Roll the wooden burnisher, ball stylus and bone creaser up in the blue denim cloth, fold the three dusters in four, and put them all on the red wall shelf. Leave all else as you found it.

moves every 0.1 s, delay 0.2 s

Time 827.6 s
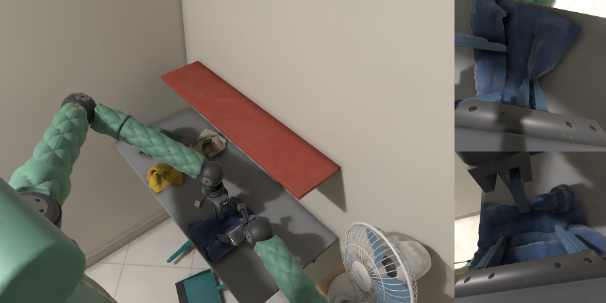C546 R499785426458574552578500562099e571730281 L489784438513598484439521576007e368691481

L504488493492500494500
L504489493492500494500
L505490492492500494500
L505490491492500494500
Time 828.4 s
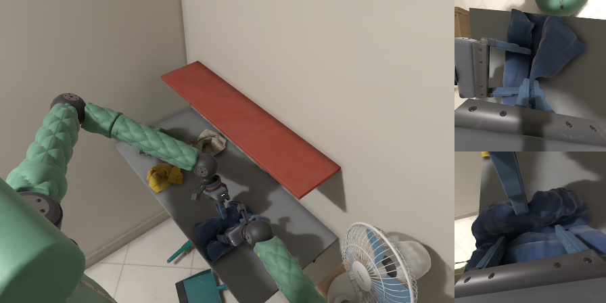C546 R499786426458574552578500562099e571730281 L493776433530588463445548569007e360690480

L506494491496500497500
L505495491496500497500
L504495493497500498500
L502496495498500499500
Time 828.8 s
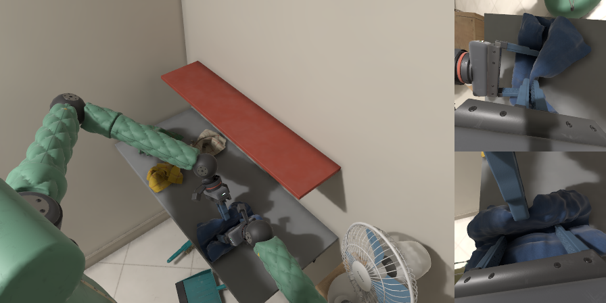C546 R499786426458574552578500562099e571730281 L496774430534583457448555565007e360690480

L502497496499500499500
hold
hold
hold
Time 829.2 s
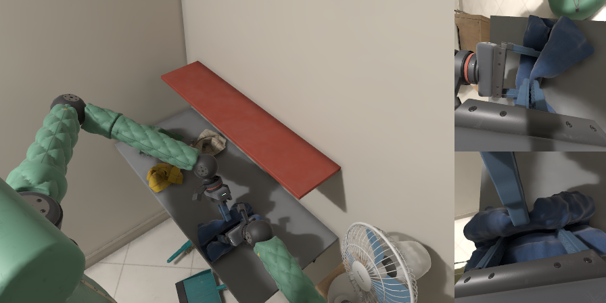C546 R499786426458574552578500562099e571730281 L497773428536582455449558564007e360691480

hold
L500498498
R500498498
R501496497 L501498498
R502495496 L501498497
R502494495 L501498497501500500500
R503493495 L501498497
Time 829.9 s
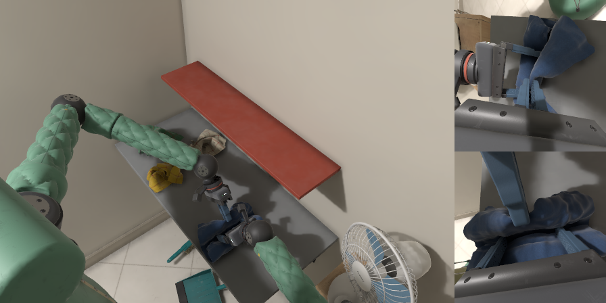C546 R499786425458574552578500562099e571730281 L497773428536581455449558564007e360691480

R504492494 L502497497
R506491492 L502498497
R508489489 L501498497501499500500
R509487487501499500500 L501498496
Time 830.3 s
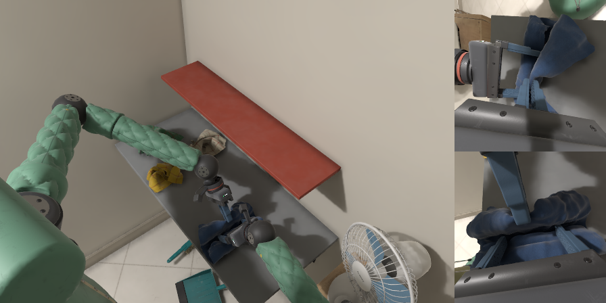C546 R501783423458574552578500562099e572729279 L498773427536582455449558564007e361691480

R509486482e508491484 L501497496501500501500
R511486477502500501500e508491478 L501498497
R513487470502500502500 L501498497502500501500
R515489463503500503500 L501499496
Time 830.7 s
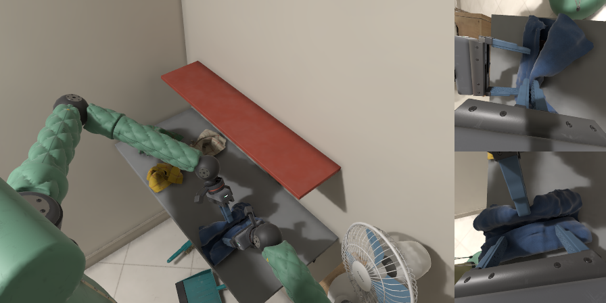C546 R505779417458574553578499563099e575726273 L499772426536583456448556564007e362691480

R515490458504500503500 L501498496501500501500
R515490457504500504500 L501498497501500501500
R514491457504500504500 L501498497502500501500
R512494457505500504500e500495451 L501499497502500502500
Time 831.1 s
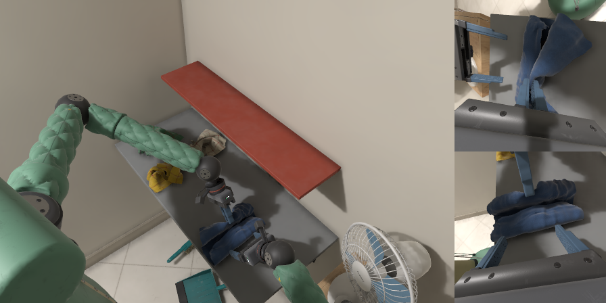C546 R511774402455570556578499563099e578723256 L499772425535584458447555565007e363691480

R509498456505500504500 L502499497503500503500
R508500455505500504500 L502499497505500504500
R506501454505499504500 L502499496508500505500
R506502454506500504500 L502499496510500507500
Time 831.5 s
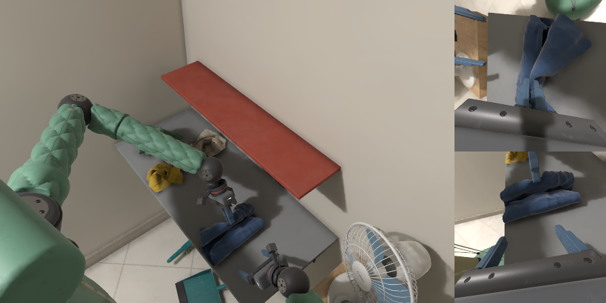C546 R517773385452563561578500562099e579721234 L500772425532586461446551567007e365691481

R506501458505500504500 L502499495510500508500
R504501464504500504500 L502498496510500508500e529497503
R503500475503500503500 L502499496510500508500
R502500485502500502500 L502499496510500508500
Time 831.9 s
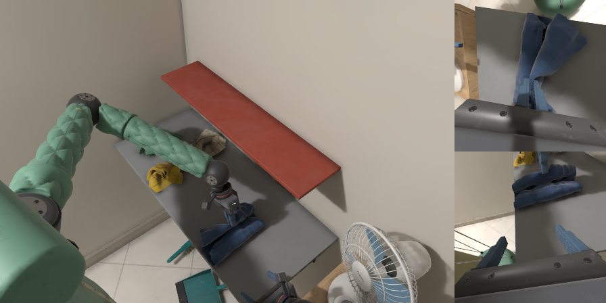C546 R519774367448556565578500563099e574720212 L501772423523593472441536573007e373691482

R500499493 L502500496510500508500
L502500496511500508500
L502500496512500509500
L502500495512500509500
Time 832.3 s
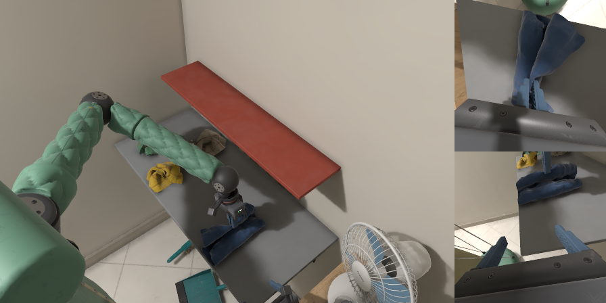C546 R520774361447553566578500562099e571719203 L502773422512598486438518576007e383690483

L503500495512500509500
L502501495512500509500
L502501495512500510500
L502501495512500510500e543499493
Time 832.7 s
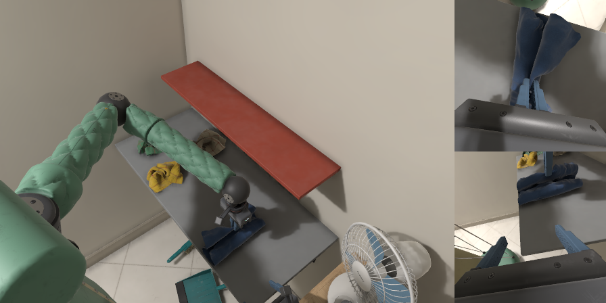C546 R520774361447553566578500562099e571719203 L503773420499600503437497578007e397690482

L503500496512500509500e540498493
L502501496511500509500e539500491
L502502496511501508500e537502490
L502503496511501508500e536501490
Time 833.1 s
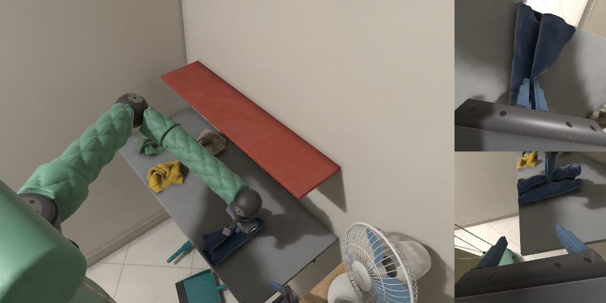C546 R521774361447553566578500563099e571719203 L505774419485597519439475575007e413689480

L502503496511500508500
L501503496510499508500
L501503496510500508500e537495487
L501503496510500508500e541485486
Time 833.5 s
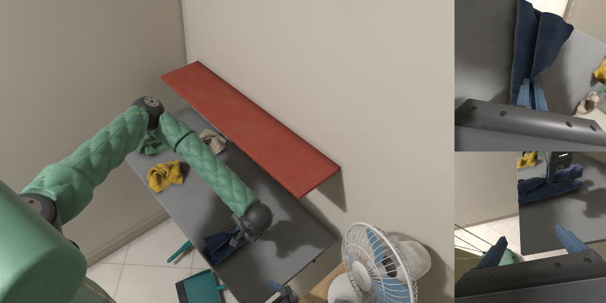C546 R520774361447553566578500563099e571719203 L506776417473590534443457570007e427689476

L502502496509500507500e542479485
L502502496509500507500e540481484
L501502497508500506500e534485485
L501503497507500505500e530490485
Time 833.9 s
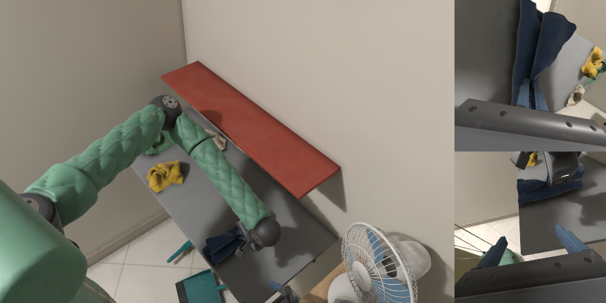C546 R521774361447553566578500563099e571719203 L507778415464581546449442563007e442684471

L501503498506500504500e526492486
L500503498505500504500e524494486
L500502498505500504500
L500502498504500503500
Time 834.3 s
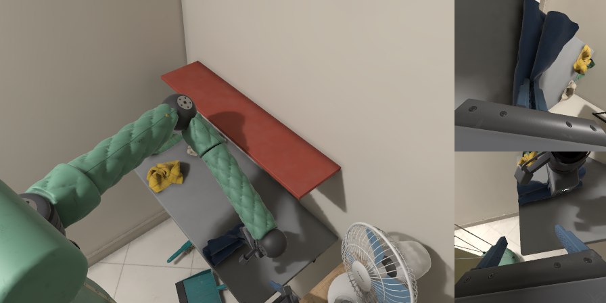C546 R521774361447553566578500563099e571719203 L508779414458573553454432557007e454678466

L500502499503500502500e514499491
Le512496492
L499499500501500501500
hold
